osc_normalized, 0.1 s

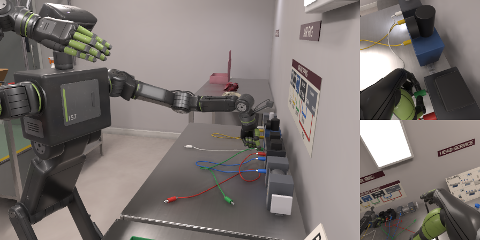R 334 -137 481, 21 80 -56, 98 -19 10, 96, tips 15 -12 123, 21 106 124, 4 106 125, -13 107 122, -28 104 102. L 604 488 42, 47 -29 -83, 36 -80 48, 1, tips 16 -35 105, 19 -58 108, 6 -45 63, -10 -43 55, -22 -42 50. Base. Camera 941 -681 520, -51 81 -28, 85 53 0

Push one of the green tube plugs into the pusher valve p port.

[0.000, 0.000, 0.000, 0.000, 0.000, 0.000, -1.00, 0.000, 0.000, 0.000, 0.000, 0.000, 0.000, 0.000, 0.000, 0.000, 0.000, 0.000, 0.000, 0.000, 0.000, 0.000, 0.018, 0.002, 0.001, 0.000, 0.000, 0.000, 1.00, 0.004, -0.010, -0.009, 0.006, 0.012, -0.013, 0.000, 0.000, 0.000, 0.000, 0.000, 0.000, 0.000, 0.000, 0.000, 0.000, 0.000, 0.000]
